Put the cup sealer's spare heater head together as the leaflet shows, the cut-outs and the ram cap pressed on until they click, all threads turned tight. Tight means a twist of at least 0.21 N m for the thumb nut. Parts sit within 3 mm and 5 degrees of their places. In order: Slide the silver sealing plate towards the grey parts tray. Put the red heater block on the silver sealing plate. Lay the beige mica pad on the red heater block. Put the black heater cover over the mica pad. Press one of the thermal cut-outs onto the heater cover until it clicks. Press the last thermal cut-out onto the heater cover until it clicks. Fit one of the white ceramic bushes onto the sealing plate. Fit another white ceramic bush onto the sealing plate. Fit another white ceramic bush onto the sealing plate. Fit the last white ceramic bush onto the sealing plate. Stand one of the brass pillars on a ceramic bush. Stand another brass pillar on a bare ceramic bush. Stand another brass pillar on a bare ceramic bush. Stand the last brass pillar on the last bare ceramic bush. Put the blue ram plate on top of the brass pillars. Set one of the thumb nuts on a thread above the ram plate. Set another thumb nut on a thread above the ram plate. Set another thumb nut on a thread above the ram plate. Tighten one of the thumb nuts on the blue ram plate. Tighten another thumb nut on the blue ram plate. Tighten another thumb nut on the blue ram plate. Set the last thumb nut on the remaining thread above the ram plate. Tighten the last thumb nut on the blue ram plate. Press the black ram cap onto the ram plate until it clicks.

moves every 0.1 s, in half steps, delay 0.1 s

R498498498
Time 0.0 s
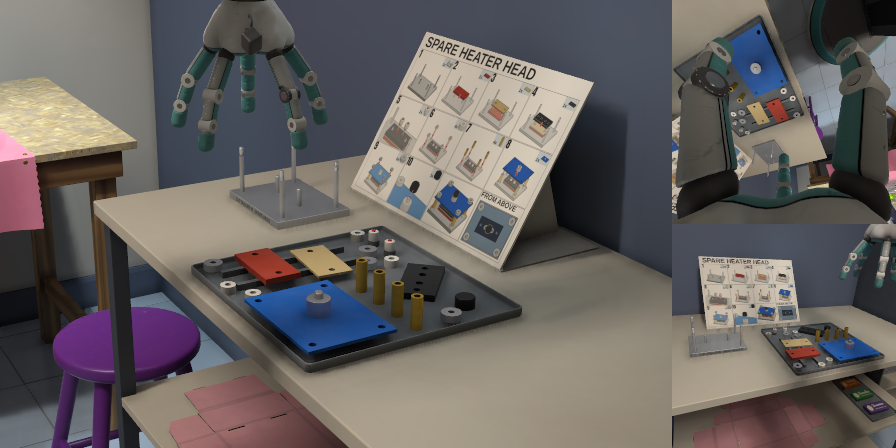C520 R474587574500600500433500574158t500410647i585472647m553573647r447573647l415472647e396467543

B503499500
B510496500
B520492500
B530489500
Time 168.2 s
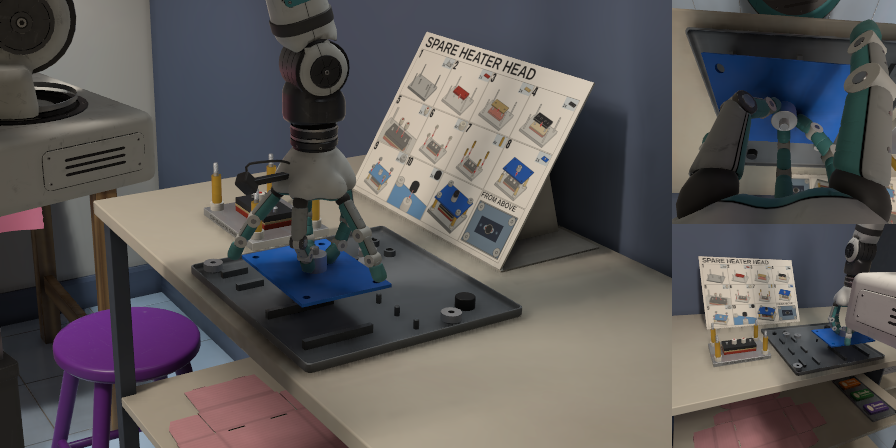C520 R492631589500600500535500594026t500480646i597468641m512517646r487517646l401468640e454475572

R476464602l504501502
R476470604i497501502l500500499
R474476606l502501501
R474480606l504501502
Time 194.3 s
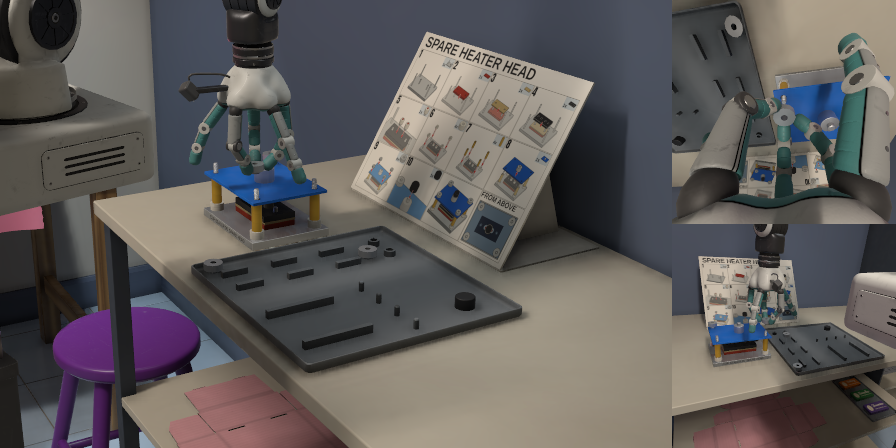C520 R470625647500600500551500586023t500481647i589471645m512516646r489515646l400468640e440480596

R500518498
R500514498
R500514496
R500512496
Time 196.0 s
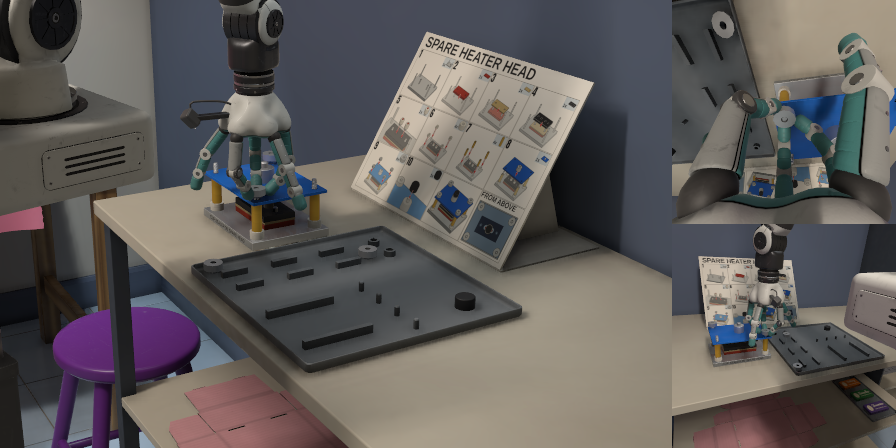C520 R470633647500600500551500586027t500480646i589471645m512519646r487518647l400468640e443484600

Rt500497500m502502500r498502500
hold
Rt500497500i507498497m501501500l496499497
Rt500498501i513496492m501500500r499501500l493498495
R500494496t500498501i516495490l490497492
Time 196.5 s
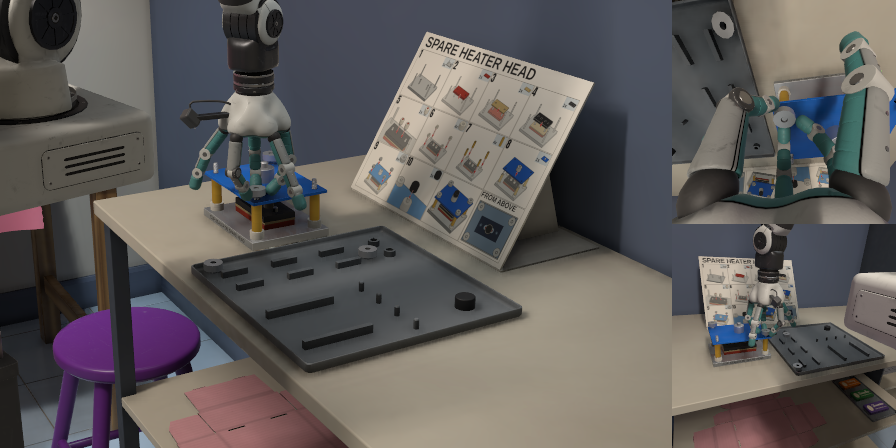C520 R470633647500600500551500586032t500477646i595469643m514520646r486519647l398467638e443484600

R500480496i513496491
R498464492500504500500t500499500i510497493l494498495
R491452481500510500500i508497494l496498496
R484448467500516500500i506498495l497499497
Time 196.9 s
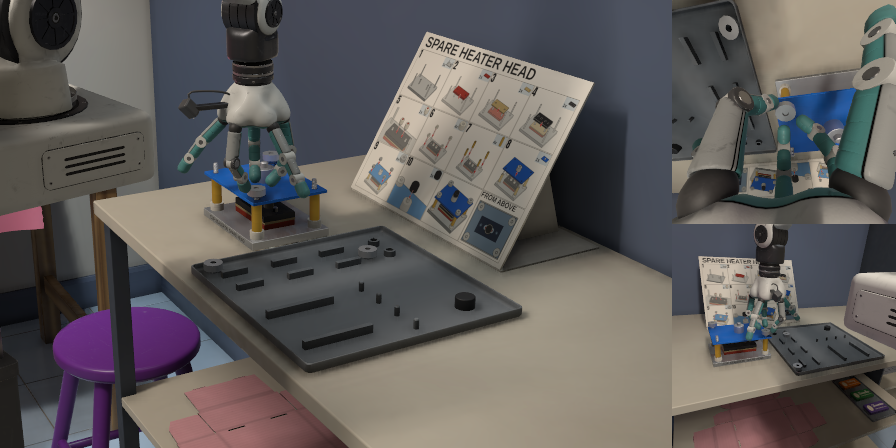C520 R469627646500600500554500584033t500476646i609465632m514520646r485520647l389464631e440480596

R482460461500520500500
R482476463500520500500l497499497
R486488471500516500500
R491494479500512500500
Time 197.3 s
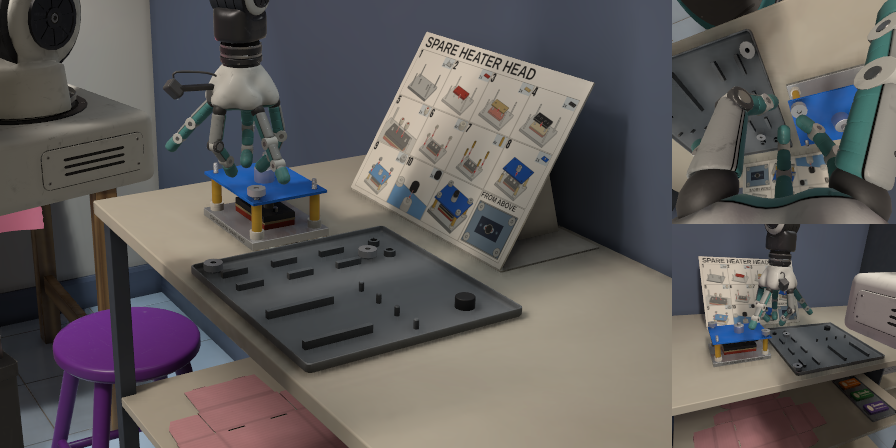C520 R466621638500600500565500576033t500475646i613463629m514520646r485520647l389464631e436474588

R495496486
hold
hold
hold
R496500492500508500500t500503500m499498500r503497499l499500499
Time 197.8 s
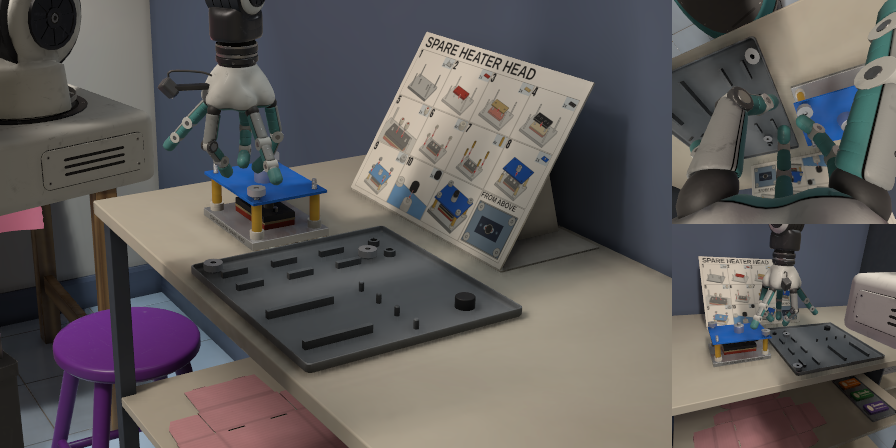C520 R465620637500600500567500574033t500475646i613463629m514520646r485520647l389464630e436473588

R493504484500516500500t500505500m498496500r503495499
R489514479500522500500r503496500
R486522473500528500500t500504500m497496500r502497500l498499498
R486528471500532500500t500502499m498498499r501498499
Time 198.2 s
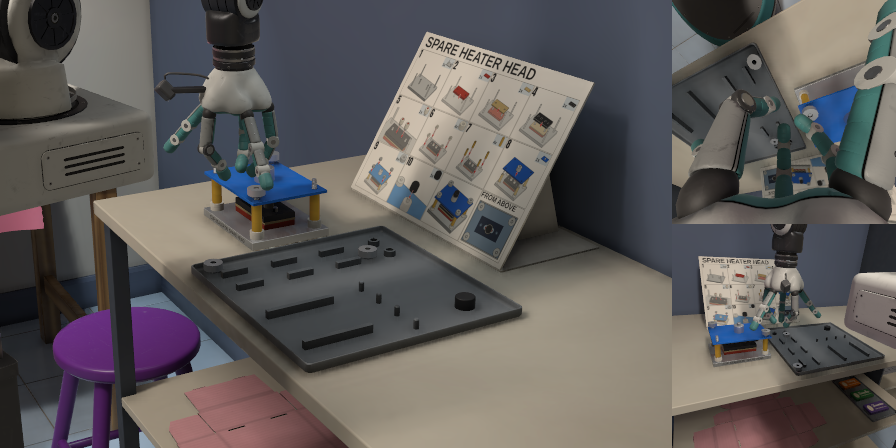C520 R463623634500600500576500565025t500480646i613463629m512517646r488516647l390464632e436474588

R486532467500534500500t500508496i497501503m495494496r504494496l500499500
R484536467502534500500t500499500i500500499m500501500r500501500l498499498
R484536467502534500500t500503499i499500501m498497499r502497499l500500499
R484538467500534500500t500506497i497501503m497495498r504495498l503501502
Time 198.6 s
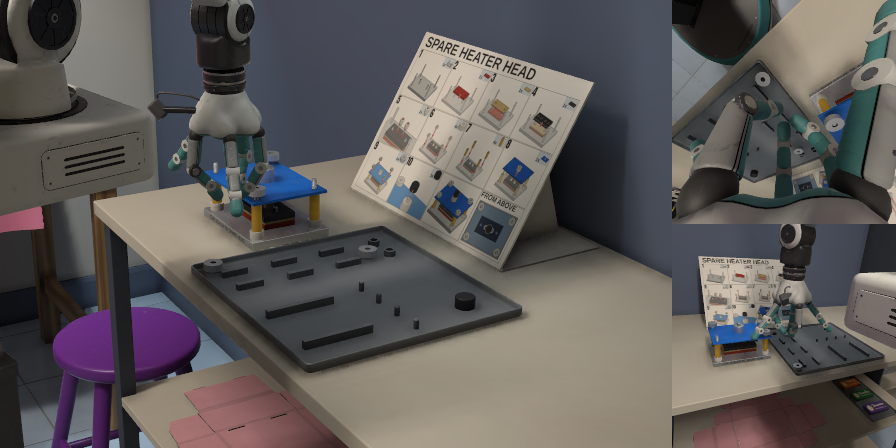C520 R460630628500600500590500544017t500484645i611464631m510514645r490513645l388463630e438476590

R484538469500534500500t500511494i495502504m494492495r506492495l506502505
R486538471500530500500t500508496i493502506l506502505
R488534475500526500500t500492505i504499496m503505504r496505504l496499497
R491528481500520500500m504507505r496507505
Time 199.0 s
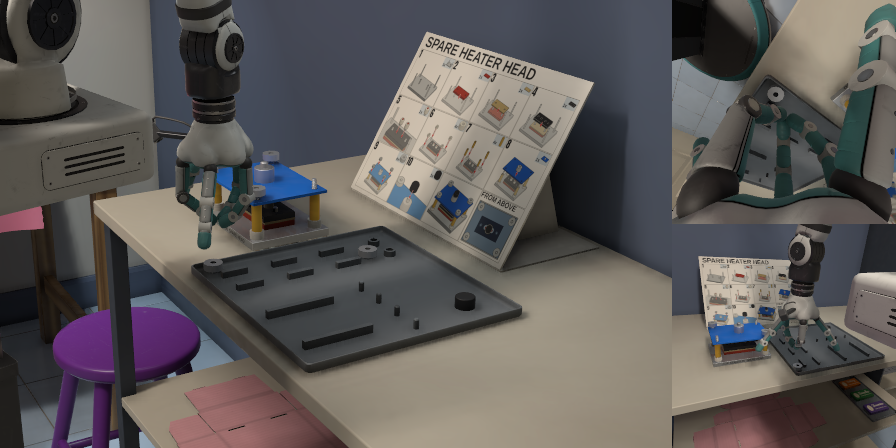C520 R457639622500600500598500521002t500493640i606466636m507507642r493507642l394465635e441480595

R493522486500512500500i504499496
R498512492
Ri505498496
R500498498502500500500
